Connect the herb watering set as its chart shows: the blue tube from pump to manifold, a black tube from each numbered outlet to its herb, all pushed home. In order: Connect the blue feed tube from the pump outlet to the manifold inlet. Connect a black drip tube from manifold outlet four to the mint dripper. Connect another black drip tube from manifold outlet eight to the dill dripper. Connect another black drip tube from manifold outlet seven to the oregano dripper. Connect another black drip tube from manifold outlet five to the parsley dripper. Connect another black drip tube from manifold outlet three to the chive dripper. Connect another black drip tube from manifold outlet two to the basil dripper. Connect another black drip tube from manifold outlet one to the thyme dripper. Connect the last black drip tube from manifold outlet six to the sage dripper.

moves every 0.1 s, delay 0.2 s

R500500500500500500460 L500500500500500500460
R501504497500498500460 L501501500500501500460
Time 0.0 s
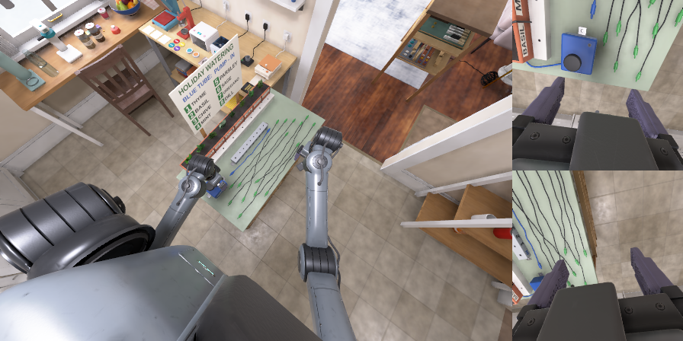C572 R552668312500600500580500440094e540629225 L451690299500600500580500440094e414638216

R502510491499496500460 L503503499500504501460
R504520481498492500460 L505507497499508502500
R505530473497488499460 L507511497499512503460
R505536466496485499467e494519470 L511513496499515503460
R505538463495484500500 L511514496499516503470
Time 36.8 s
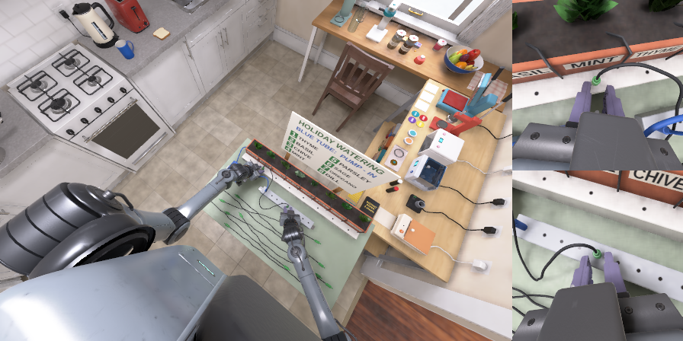C572 R542737274507582557599498489021e557646166 L505734329550580533552503415021e425651248

R500480496486492494500 L500449494500509515500
R500482495485491494504 L501449492500509516500
R501490490485491494500 L500453486500510517500
R504498486485492494500 L498458479500510516500
R504503483485492494500 L494465472500509516500
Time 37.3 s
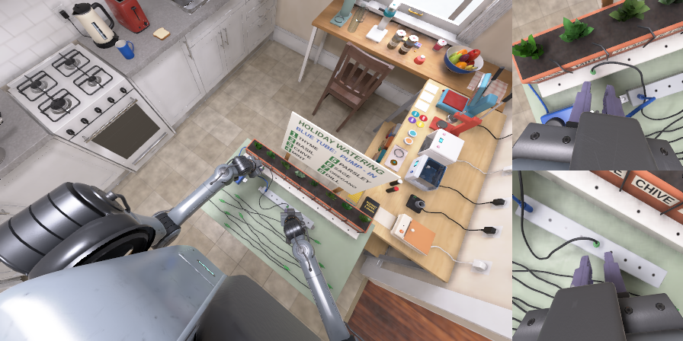C572 R542726269510593535599486507025e561645168 L504705323529592526534516407021e420650249

R504506481485492494500 L491473467500509517500
R505508480485492494500 L487485464500510517500
R505509481485492495500 L482497464500510517500
R504508481485492495500 L478507467500509516500
R504508481485491494500 L475514473499509516500
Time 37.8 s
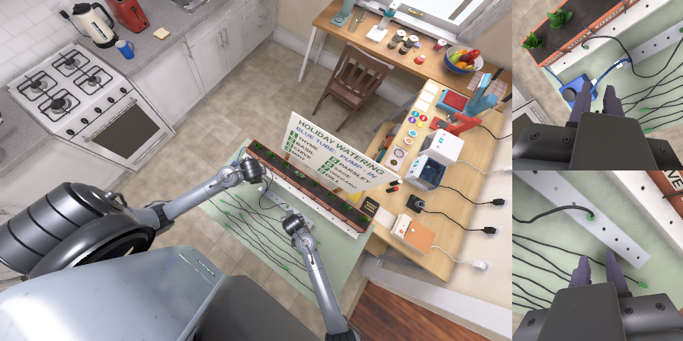C572 R544729260517598513595480525025e558646172 L499693307507597524513523404021e412648258

R505508480485491494500 L470521487499510517500
R505508480485492494500 L466527501500510517500
R504508481485492494500 L463531510500509517500
R505508481485492494500 L462533515500509516500
R505508480485492494500 L462534516500509516500
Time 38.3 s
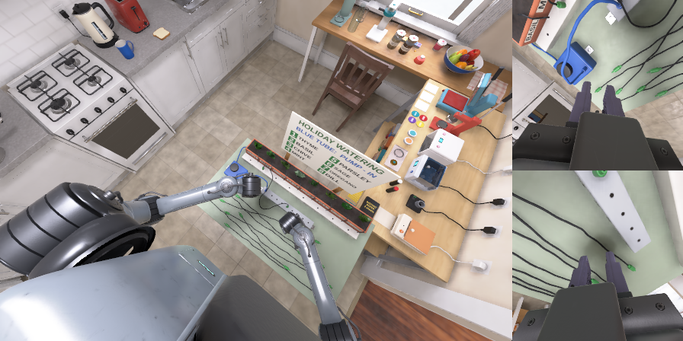C572 R547733249528595489587480546025e555647177 L483704299481595525488523403021e406645265

R504509480485492494500 L462534517500510517500
R504509481485492494500 L462533516500510516500
R505508481485491494500 L463533516500509516500
R504508480485491494500 L462534516500509516500
R505508480485492494500 L463533516500509516500
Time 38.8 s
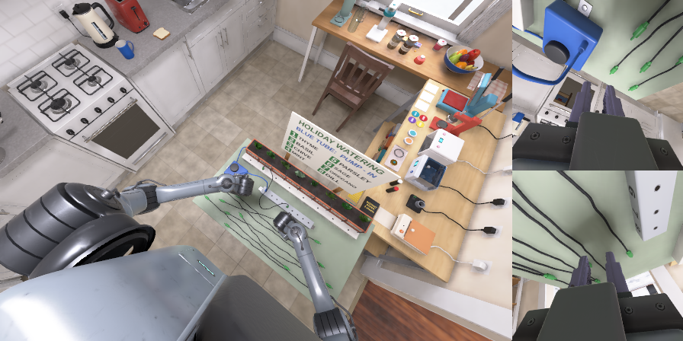C572 R550738239542585468576486564025e553648184 L461723308457585531465516408021e404642276

R504508481486492494500 L463532515500509516500
R504507482487493495500 L466530514500509515500
R504505486490495496500 L474523511500507511500
R502503492493496497500 L483514507500504507500
R501502496 L492507503
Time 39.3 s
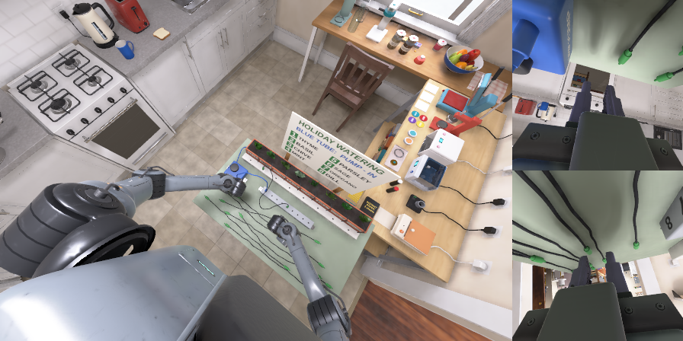C572 R552742228556570455564497577025e549648191 L442740316440569540447502415021e411640286

hold
hold
hold
hold
hold
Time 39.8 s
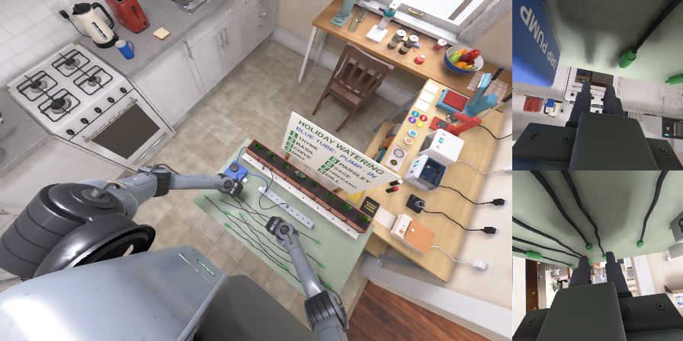C572 R553742227559567454562500578025e548648192 L439743317438567541445500416021e412640287

hold
L500499500
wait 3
B500497500
B500486500
B500470500
B500456499
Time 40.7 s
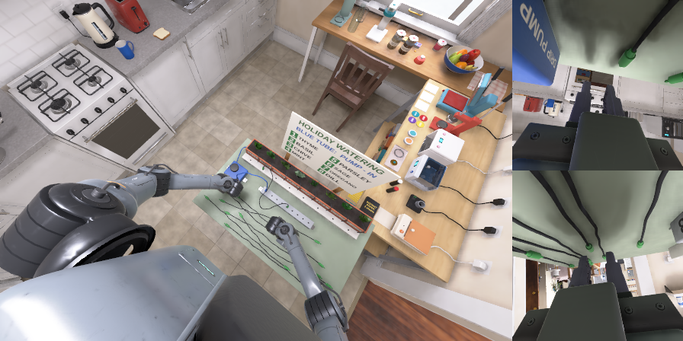C572 R554743226558567454562500578025e550648191 L440742316438567541445500416021e414640285

B500448499
B499444500
B499446500
B500453500
R499500501 B500465500
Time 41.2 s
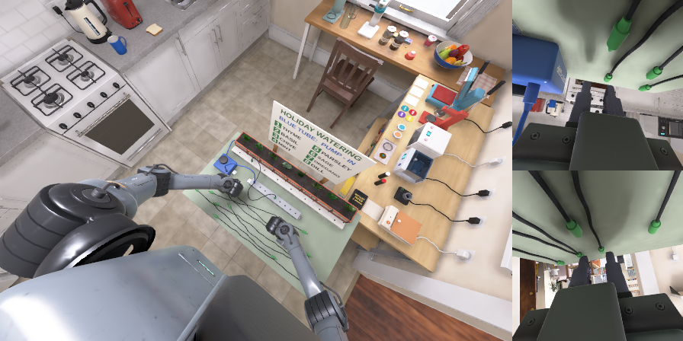C571 R563743220558567453563500577025e558648186 L450743312439567542444500417021e423640282

B500479500
hold
hold
hold
hold
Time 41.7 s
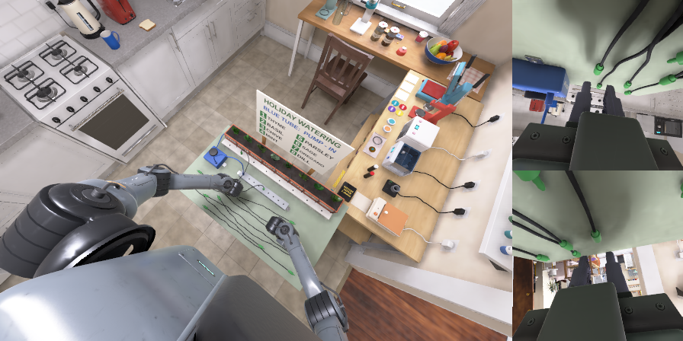C571 R554742227558567454563500578025e550647192 L441742318438567541445500417021e414640288

hold
hold
R500505502 L501506500500503500500
R501511503500499501500 L502512500500506500500
R500515504 L502514501500505500500
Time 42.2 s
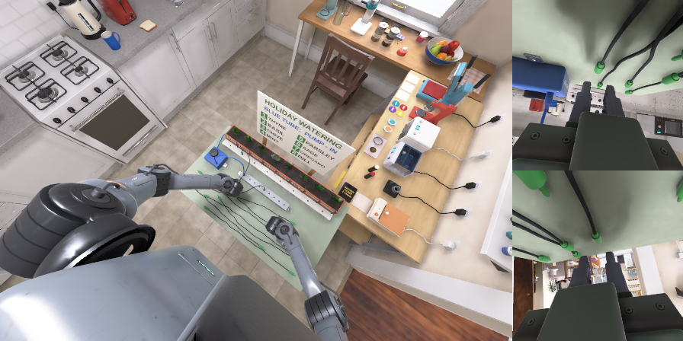C571 R554743227558567454563500578025e550647193 L441743318439567542443500418021e415640288

R499515503 L502514501500503500500
R499512502 L500512500
R499509501 L501508500
R499505500 L501504499
hold
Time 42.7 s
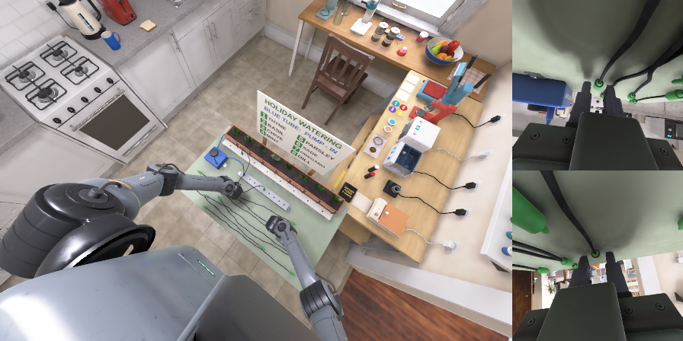C571 R554750228558567454562500578025e546646200 L442750318441567545439500421021e421641289

L499501500
hold
hold
R499501500500499500475 L499500500500500500479
hold
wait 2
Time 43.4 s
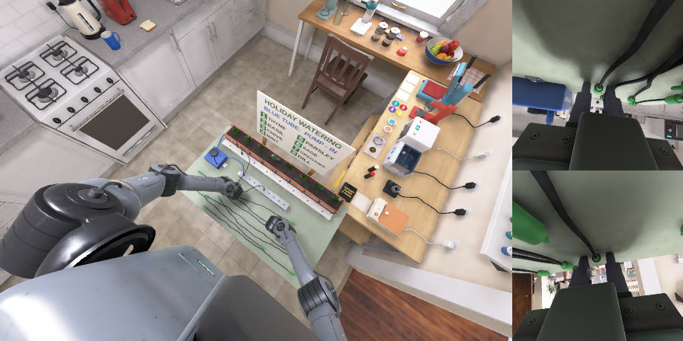C571 R554750228559566454561500579025e546646201 L442750318441567545439500421021e421641288

R500501500
hold
hold
hold
hold
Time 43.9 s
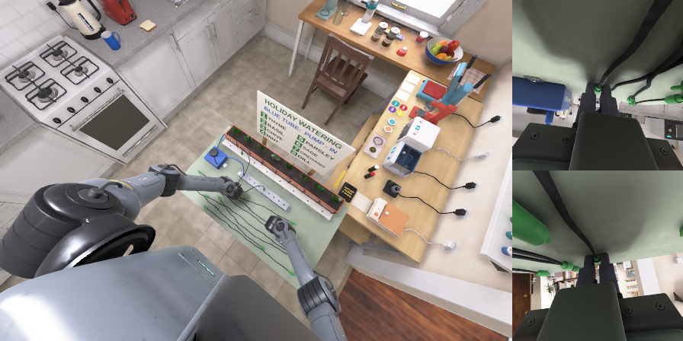C571 R554750229559567454561500579010e546646201 L442750318441567545439500421010e421641288

R498495501502501502500 L502494498499499498500
R496488503505502503500 L505487496499498495500
R495480506509504504500 L511479493498496491500
R494473510512506506500 L518475490497494487500
R497470515513507507500 L526478486497493485500
R500471519514507507500 L532483482497493484500
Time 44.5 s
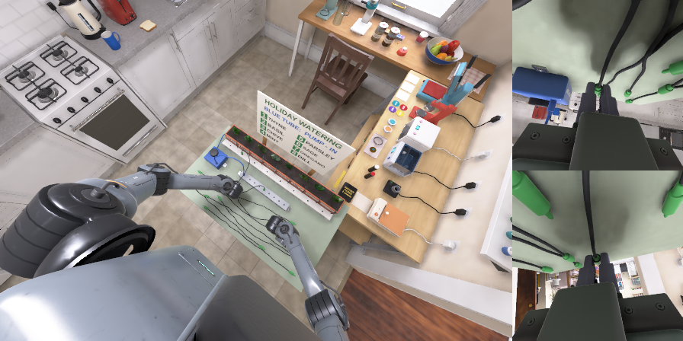C571 R552742232551576460566495575010e552647188 L447742315448576540444505417010e410639288

R502472522515507507500 L536487481497493484500
R503473524515507507500 L537490480496493484500
R504474525514507507500 L537491480496493484500
R504474525515507508500 L537491479497493484500
R503474524515507508500 L537491480497493483500
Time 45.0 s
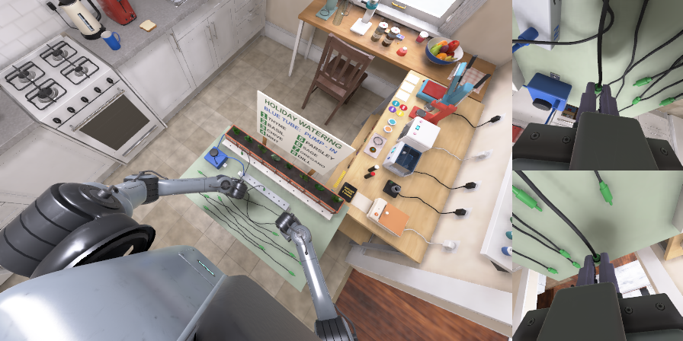C571 R553725245533592480578485561010e555648176 L468734303471592528461515409010e405641279

R504475523514507507500 L537491479496493483500
R503475524515507507500 L536491480496493484500
R504476524515507507500 L536492480496493484500
R503482525515507507500 L536492479496493483500
R502489528515507508500 L535492480497493483500
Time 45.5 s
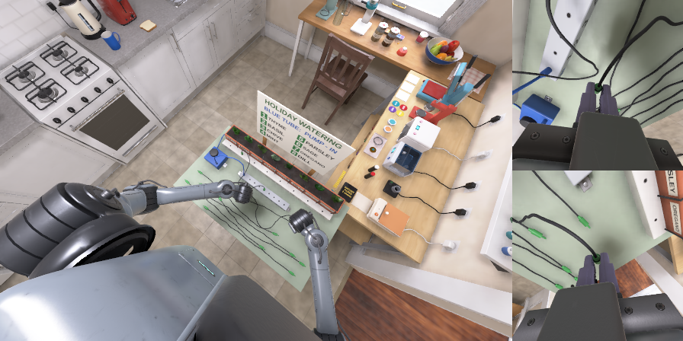C571 R555712257520598501587482547010e550649169 L486729293495598520477518404010e406643272

R501495530515507508500 L536492479497493483500
R501500531515507507500 L536492479496493484500
R501504532515507507500 L535492479496493484500
R501505532515507508500 L535492479497493483500
R499506531515507508500 L535493480497493483500
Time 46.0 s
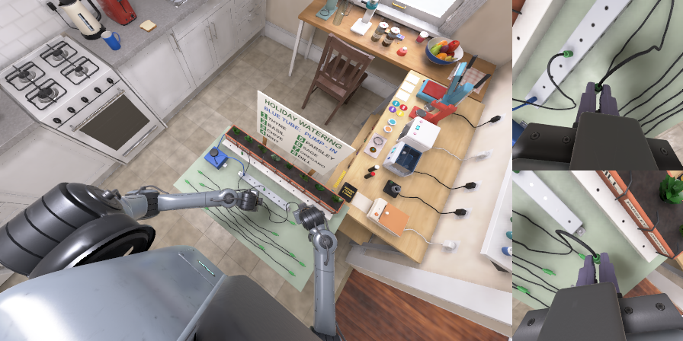C571 R555710273508596526594485530010e548649171 L506725282524596514496516401010e407644268

R500508529515507508500 L535493481496493483500
R501512527516507507500 L534496485496493484500
R500517524515507507500 L533499493497493484500
R500522522515506507500 L533504505497493484500
R500524521514506507500 L531509515497494484500
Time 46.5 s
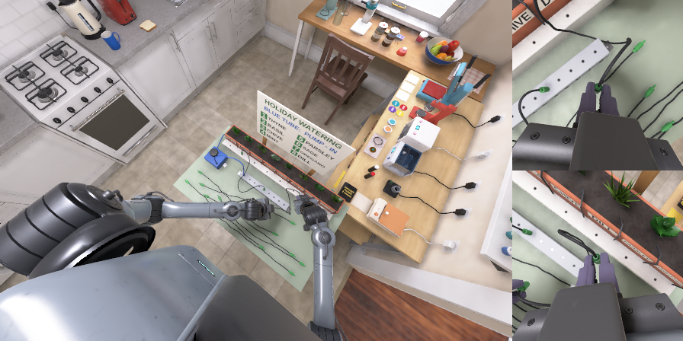C571 R555716289499586552599493513010e547649173 L525722274550585514514508401010e411647264

R500526519510505505500 L527515518497495488500
R499525517507503503500 L522518514498497492500
R499520513504502502500 L516515509499498495500
R500513508 L508511503
R499507503 L503506501
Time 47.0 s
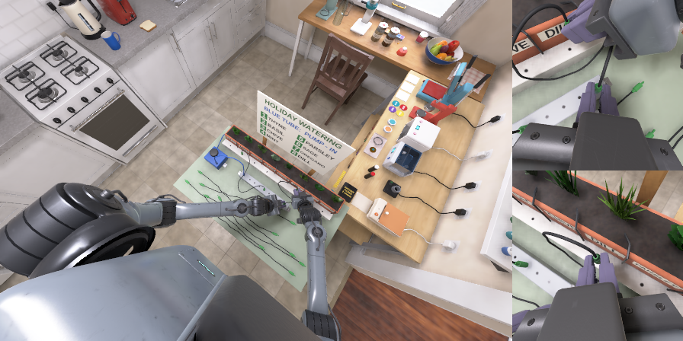C571 R555729299497575566600500505010e545650182 L539730281565574515522500403010e422649262

L501502500
hold
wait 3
L499501501
hold
hold
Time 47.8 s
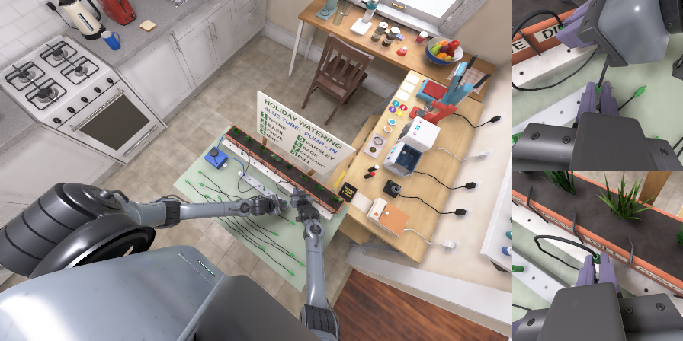C571 R555730300497575566600500505010e544650183 L539731281565574515523500403010e423649262

hold
R501506500 L501506499
R501513501 L501512498
R500513501 L501513499
R500510500 L500511500
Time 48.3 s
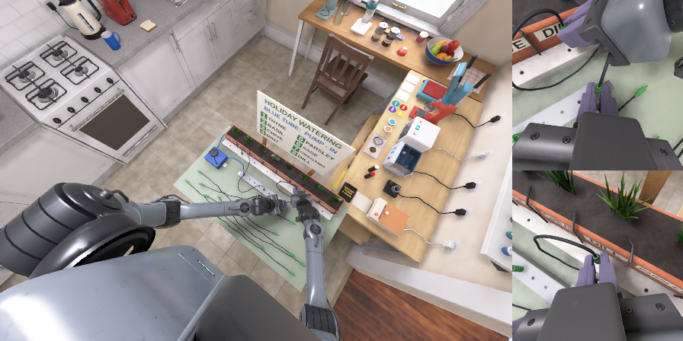C571 R555732300497575566600500505010e545649185 L539733281565574515523500403010e425650262

R500508500 L500508500
R500507500 L500506500
R499507499499500500500 L499506500500500501500
R500508498498500500500 L499507500
L498506499
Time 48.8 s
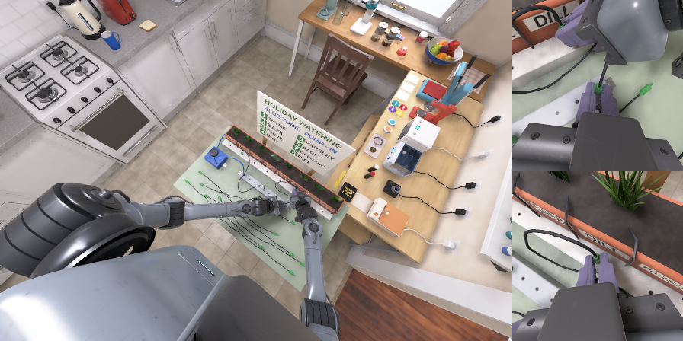C571 R555737300496575566600500505010e545649188 L539738281565574515523500403011e427650262

hold
hold
R499507497 L498505498500500502500
R499510496498500500500 L497508498
R499513494496500500500 L495510498499500503500
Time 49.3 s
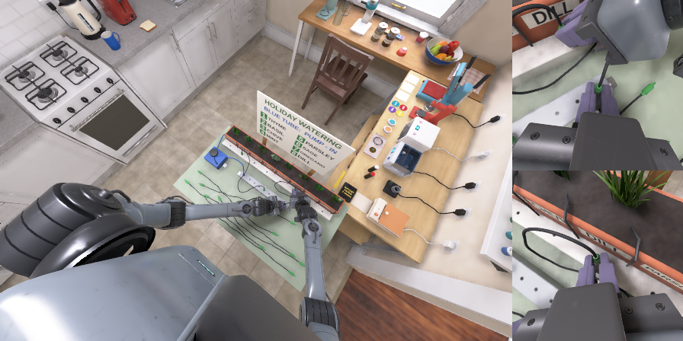C571 R555738300496575566600500505010e545649188 L539740281565574515523500403011e428650261

R498516492 L494513497
R498519490495501500500 L492516496499500505500
R497522488493501500500 L491516496
R497522487 L490515495498501505500
R497519489
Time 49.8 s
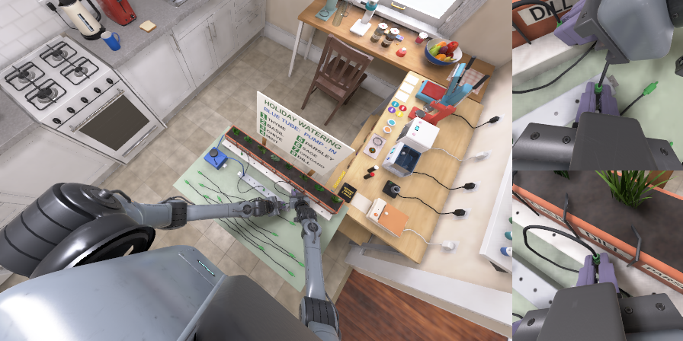C571 R555740300496576565600501505010e544649189 L539741281565575515523500403011e429650261

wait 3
R498519489494500500500 L490517495
R497520488 L490518495499500506500
hold
R498519489 L490517495
R499510494497500500500 L495509497499500503500
R500501499499500500500 L500501499500500500500
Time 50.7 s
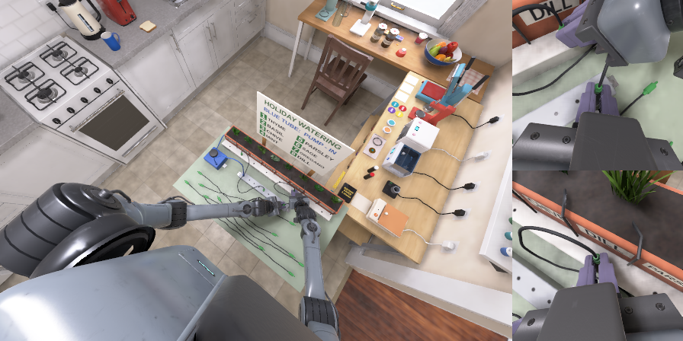C571 R555740300496576565600500505009e544649189 L539741281565575515522500403011e428650261

R501499501499500500500 L501499500
hold
hold
R501499501501500500512 L501499500500500500510
hold
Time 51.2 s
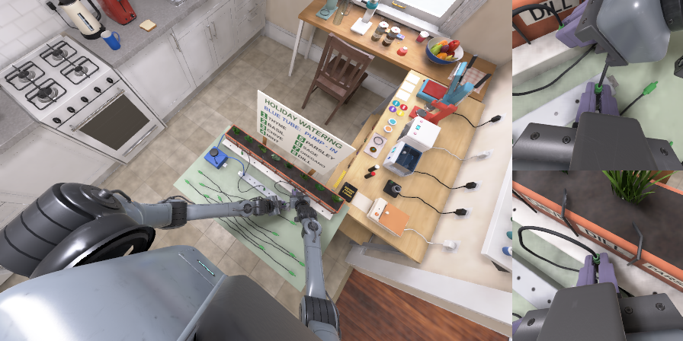C571 R555739300496576565600500505009e545649189 L539741281565575515522500403011e429650262

hold
hold
hold
hold
hold
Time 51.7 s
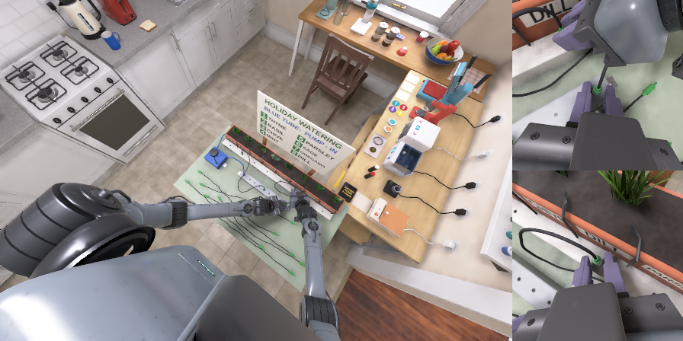C571 R555739300496575566600500505021e545649190 L540740281565575515522500403021e429650262

hold
hold
R500497497 L497497499
R501492493499500499500 L494492498
R501489487497498498500 L486486496501501503500e480497505
R500487483495496497500 L479479496501502506500e472496507
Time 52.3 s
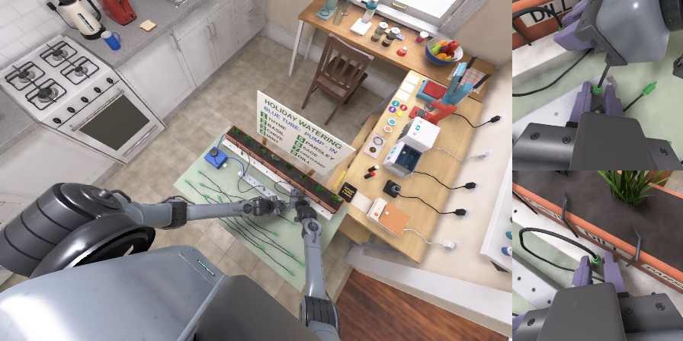C571 R555738299497576565600500505021e545649187 L538739280564575515522500403021e427650261

R501488480491494495500 L472474495501504509500
R500491477488492493500 L466474493501505513504
R501492478487491491500 L462479498502506515500
R501492477486491491500 L459487504502506515500
R501492477486490491500 L456498510501506516500
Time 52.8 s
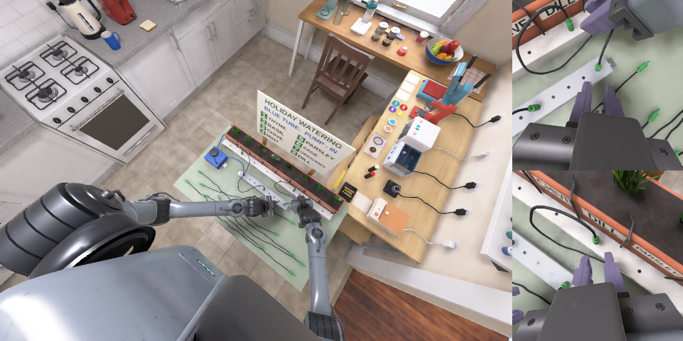C571 R556732289498585553598492516021e549649177 L524727278552584513516505401021e410646266

R501493477486490492500 L454506514501506517500
R502492477486491492500 L453509516502506517500
R500492477486491491500 L452510516502507517500
R501493477486491491500 L452511516502507517500
R501493478486490491500 L453511517502506516500
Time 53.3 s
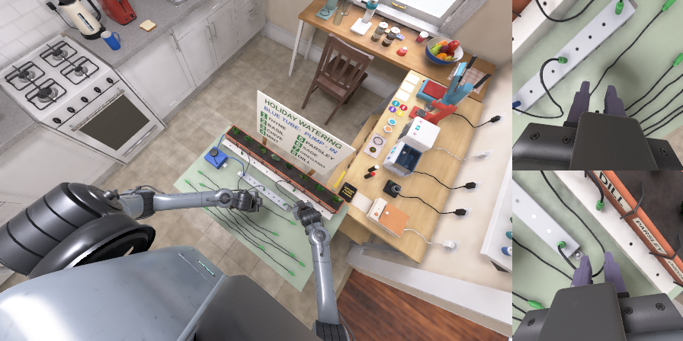C571 R556727274507596527590482539021e554648174 L497728285523597511499512401025e401642270

R501492478486490491500 L452510517502506516500
R500493477486491492500 L452510516501506517500
R500494478486491492500 L453510516501506517500
R500497480486491491504 L453510516502506517500
R498505485486491491500 L453510516502506517500
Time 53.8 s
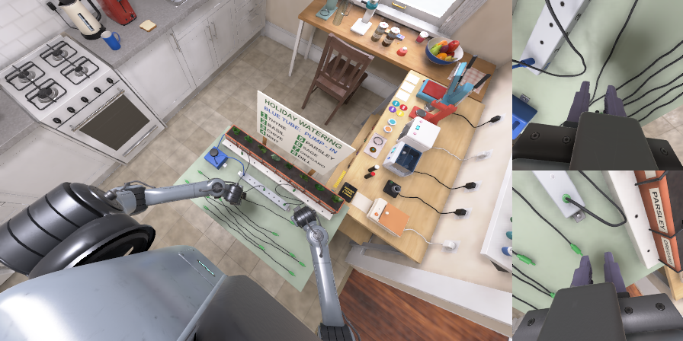C571 R557723263519598506580481558021e557647174 L473733293496599513485512402025e397639272

R496514490485491491500 L453510516502506516500
R496520495485491491500 L453510517502506516500
R495524498486490492500 L452510517502506517500
R495525498486490492500 L453510515502506517500
R495525498486491491500 L453510515502506516500
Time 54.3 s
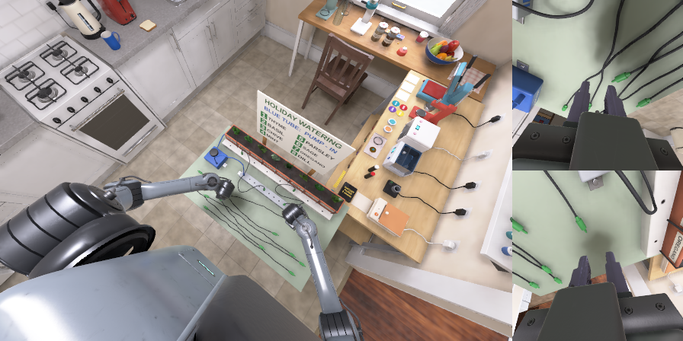C571 R555729257537592485565487575025e558646188 L447738302468593519471509405025e394636277

R494525499487491492500 L454510516502506516500
R494523499488492493500 L458509515502506515500
R497517498491494494500 L469507510501504511500
R498511499494496496500 L479504506500502507500
R500505498497498498500 L490502503500501503500
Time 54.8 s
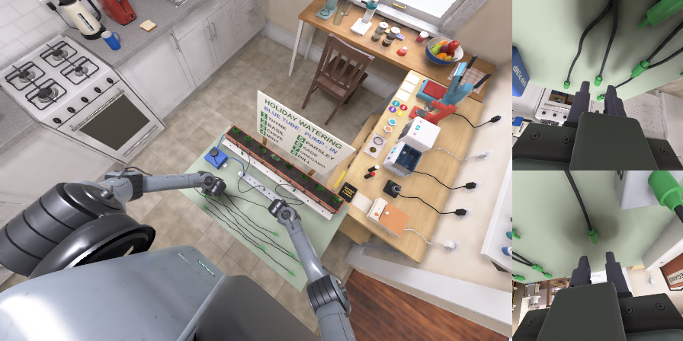C571 R552743256555578471549498587025e548643208 L421744310444578527458501409025e396634284

hold
hold
hold
hold
hold
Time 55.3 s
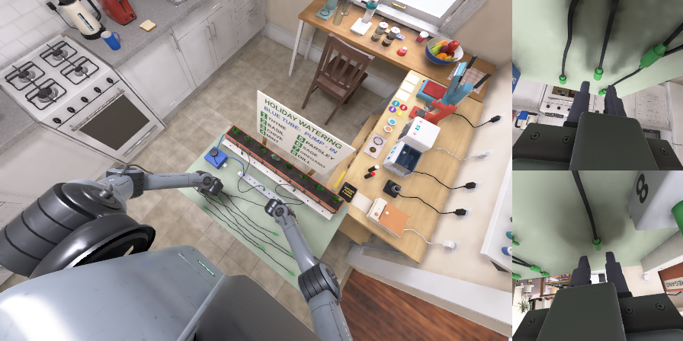C571 R552744256557576470547500588025e546643211 L419744311442577527457500410025e396634284

R500505501 L501505500
R500510503500501500500 L502509500500499500500
R499512504 L503511500
R498512503 L503512500500499500500
R498509501500500501500 L502510500
R499506501 L501507500
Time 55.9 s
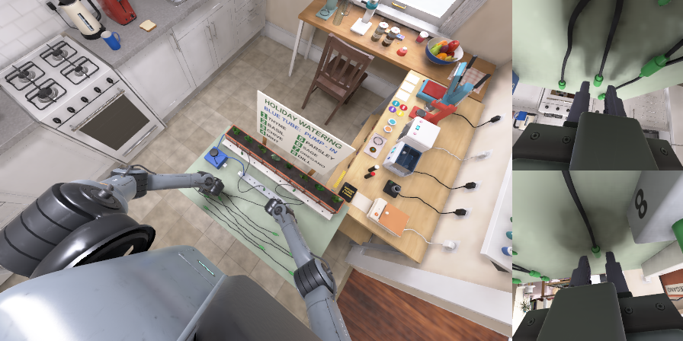C571 R552749257557576469548500588025e540641217 L419748311442577527458500409025e400636285

hold
R500502500
hold
hold
R500502500500500500475 L500501499500500500475
hold
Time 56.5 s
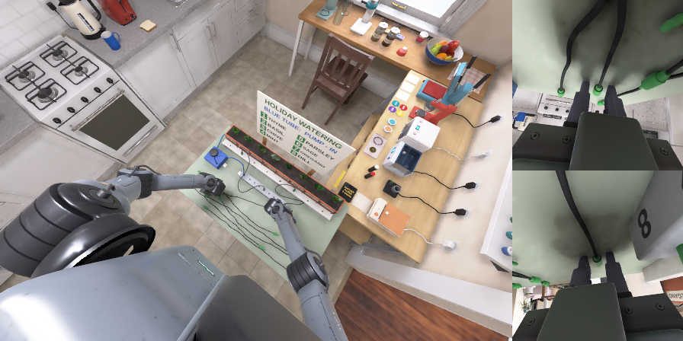C571 R552750257556576469548500588025e538640218 L420750311441576527459500409025e401637285

hold
hold
hold
hold
hold
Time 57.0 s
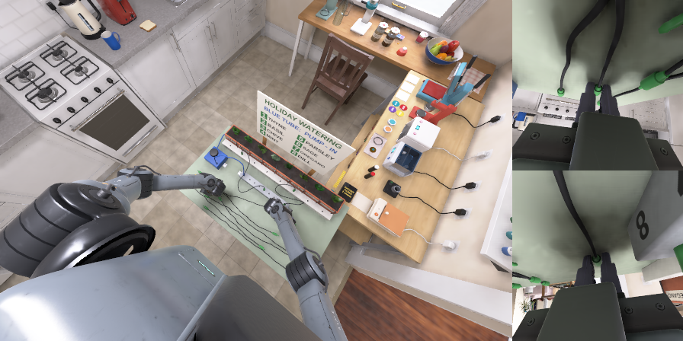C571 R552750257557576469548500588011e537639219 L420750311441576527459500409011e401637285

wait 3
R498497501502501502500 L502495499500500498500
R496490502504503503500 L506488497500499495500
R495481503508505504500 L512480495499497492500
R496475504511507505500 L518476494498496489500
R504474499513508506500 L526478492498495486500
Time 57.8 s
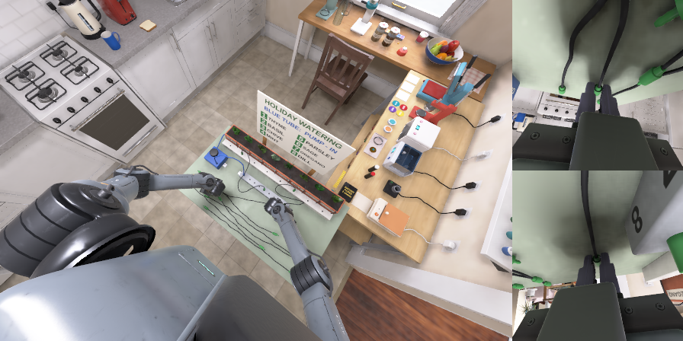C571 R550747258553579471551498586011e545642211 L422747310445579526460502408011e396635283

R512475494514509507500 L533483490499495485500
R520476488514510507500 L538488489499495485500
R524477485514509507500 L540491488498495484500
R526479484514509507500e521496450 L540492488498495484500e499501495
R526479484514509507500 L540492488499495484500
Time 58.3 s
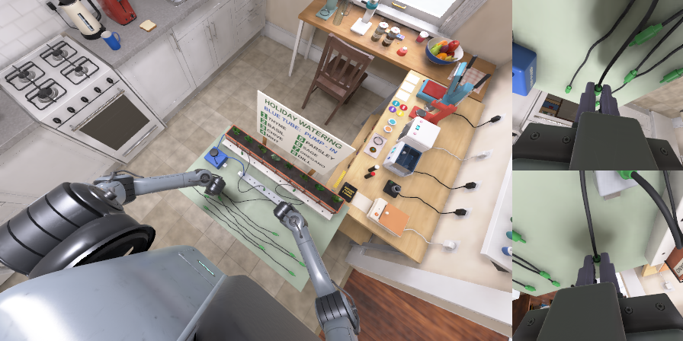C571 R556733255539591485565484574011e561645184 L439737305466592519470509405011e390634277

R527479484514509507500 L541492489499495484500
R526479483514509507500 L539492488498495484500
R526479484514509507500 L539492488498495484500
R526479485514509507500 L539492489498495484500
R526479484514509507500 L539492488498495484500
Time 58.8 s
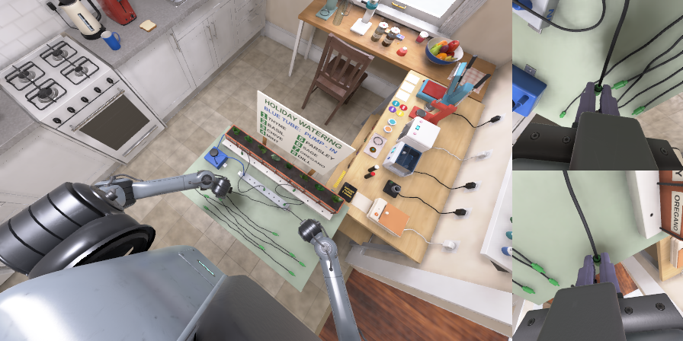C571 R570721247525597505579477556011e565642158 L461732299494599514483513402011e390635274

R525480484514509507500e496488464 L539492488499495484500
R524483488514509507500 L539493488499495484500
R521486495514509507500 L538493488498495484500
R515492507514509507500 L538492488498495484500
R511499519515509507500 L538493488499495485500
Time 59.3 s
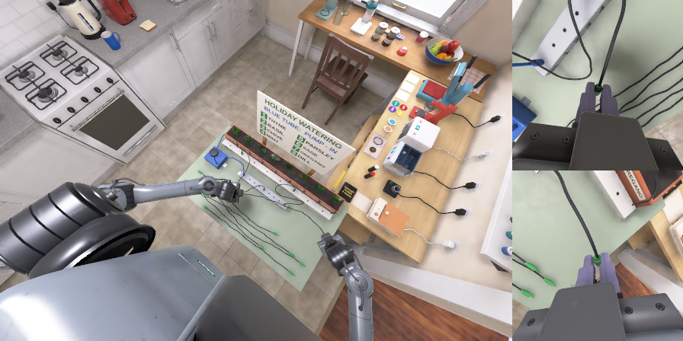C571 R584711239515595528590476535011e563636140 L482728292522597512496513401011e391636272

R508503527515509507500 L538493489499495485500
R507504529514509507500 L538493489499495484500
R506506530514509507500 L537494488499495484500
R506509528514509507500 L537495489498495484500
R505513525514509507500 L538497492498496484500
